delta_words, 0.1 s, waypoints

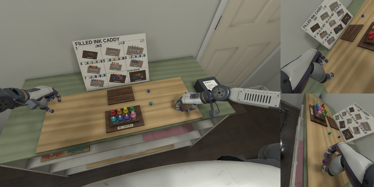R 242 620 359, -5 100 2, -92 -6 39, 30, tips 14 24 124, 24 69 125, 6 70 125, -10 40 66, -21 39 59. L -384 485 302, 0 100 0, -21 0 -98, 25, tips 15 -19 125, 15 -74 125, 6 -43 74, -10 -40 66, -22 -39 59. Base. Camera 1449, 0 80 60, 100 0 0

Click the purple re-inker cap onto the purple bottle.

R up 1 away 1 tipaway 0 close 1t500500500i500500500m500500500r500500500l500500500 L right 0 tipaway 0 close 1t500500500i501500500m500500499r500500500l500500500 B500501500
